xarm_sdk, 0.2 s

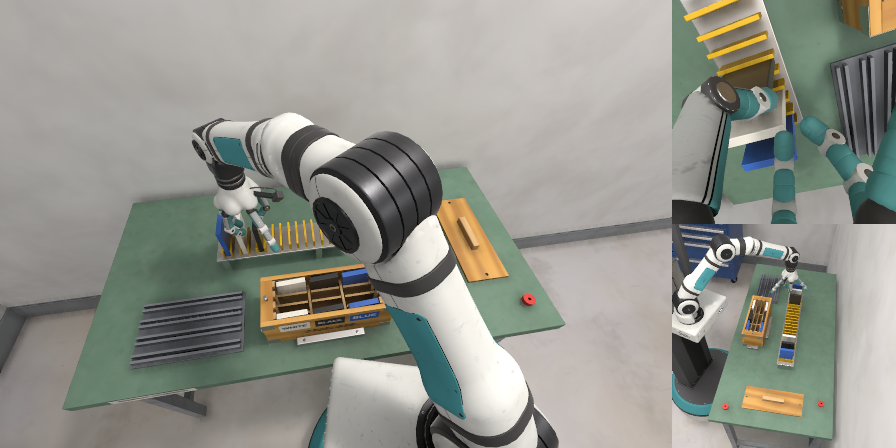R 459 474 222, 0 -1 -100, -55 84 0, 28, tips 0 -22 146, 113 -36 129, 13 18 146, -13 18 147, -113 -37 129. Base. Camera 16 198 826, 61 7 -79, 12 -99 0
arm.set_servo_cartesian([459.3, 474.3, 222.1, -179.9, -0.4, -146.7])
arm.set_gripper_position(151)
arm.move_thumb(0.0, -21.8, 146.4)
arm.move_index(112.5, -36.3, 129.0)
arm.move_middle(12.7, 18.1, 146.4)
arm.move_ring(-12.9, 18.0, 146.6)
arm.move_little(-112.5, -36.8, 129.4)
base.move(0.0, 0.0, 0.0)

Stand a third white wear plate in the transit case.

arm.set_servo_cartesian([488.2, 516.1, 227.5, -179.7, 0.0, -160.2])
arm.move_thumb(0.0, -21.5, 146.4)
arm.move_index(112.0, -36.8, 129.3)
arm.move_middle(12.7, 18.2, 146.4)
arm.move_ring(-12.5, 18.0, 146.6)
arm.move_little(-112.1, -36.4, 129.0)
base.move(-0.2, 0.1, 0.0)
